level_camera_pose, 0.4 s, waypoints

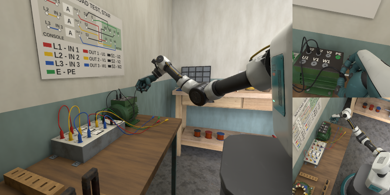R -37 119 904, -31 88 -37, -83 -6 55, 0, tips 18 36 105, 19 56 108, 6 45 63, -10 43 56, -22 42 51. Base. Camera 306, 0 17 99, 100 2 0
R491530476469588463417494555000t500500500i500500500m500500500r500500500l500500500 B500500500

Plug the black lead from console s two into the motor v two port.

R476525473446573458436496576000t502512495i503486491l501499501
